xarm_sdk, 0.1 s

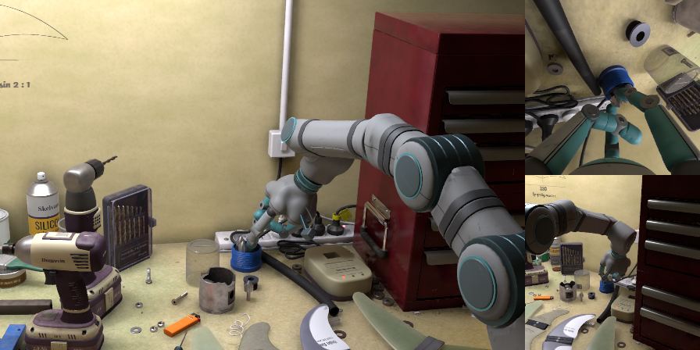R 32 -812 970, 33 -45 -83, 76 -40 52, 30, tips 0 33 121, 18 9 183, -18 9 183. Camera 622 442 1618, -40 -85 -34, -91 41 4
arm.set_servo_cartesian([31.8, -811.7, 969.7, 148.1, 12.1, 54.9])
arm.set_gripper_position(138)
arm.move_thumb(0.0, 33.5, 120.7)
arm.move_index(18.3, 8.9, 183.3)
arm.move_middle(-18.5, 8.6, 182.8)

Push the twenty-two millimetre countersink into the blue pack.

arm.set_servo_cartesian([31.8, -811.0, 970.4, 149.5, 10.6, 55.2])
arm.set_gripper_position(69)
arm.move_thumb(0.0, 33.4, 120.8)
arm.move_index(7.7, 7.1, 179.4)
arm.move_middle(-8.8, 6.6, 179.4)
